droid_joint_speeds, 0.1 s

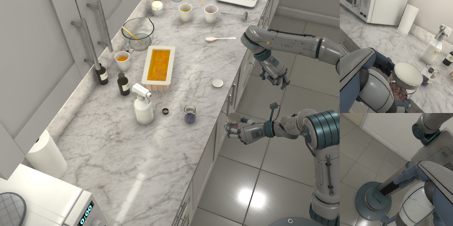R joints 139 -5 15 59 105 161 -67, 503 -125 181, 0 0 -100, -98 -20 0, 68, tips 15 6 122, 23 89 123, 6 90 123, -8 32 78, -19 32 71. L joints 157 -6 36 128 58 78 15, 522 94 94, 85 -13 -51, -15 -99 0, 48, tips 15 -14 122, 24 -76 123, 6 -76 123, -8 -29 65, -17 -31 57. Torso joints 759. Camera 91 795 1274, 45 -39 -80, -71 -70 -5

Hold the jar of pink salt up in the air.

[0.00, 0.09, -0.06, 0.03, 0.74, -0.42, 0.99, 0.27, 0.000, 0.000, 0.000, 0.000, 0.000, 0.000, 0.000, 0.000, 0.000, 0.000, 0.000, 0.000, 0.000, 0.000, 0.000, -0.33, -0.11, 0.60, -0.36, -0.04, 0.74, -0.43, 0.65, 0.000, 0.000, 0.000, 0.000, 0.000, 0.000, 0.000, 0.000, 0.000, 0.000, 0.000, 0.000, 0.000, 0.000, 0.000, 0.005]
